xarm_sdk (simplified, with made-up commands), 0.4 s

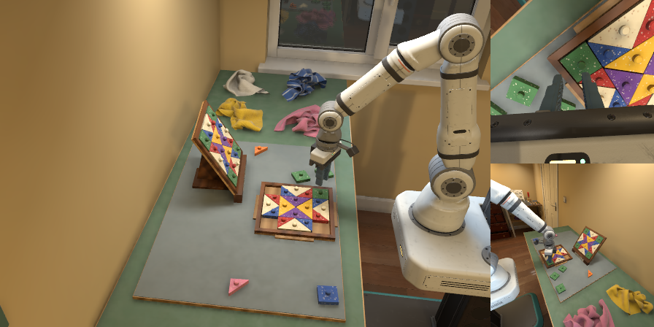R 415 -43 76, 0 0 -100, 51 86 0, 26. Base. Camera 522 1093 925, 10 -81 -58, -99 -13 2
arm.set_servo_cartesian([415.5, -43.0, 75.5, -179.8, -0.1, 149.6])
arm.set_gripper_position(198)
base.move(0.0, 0.0, 0.0)

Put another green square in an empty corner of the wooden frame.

arm.set_servo_cartesian([408.5, -122.5, 85.8, -179.8, 0.3, 153.3])
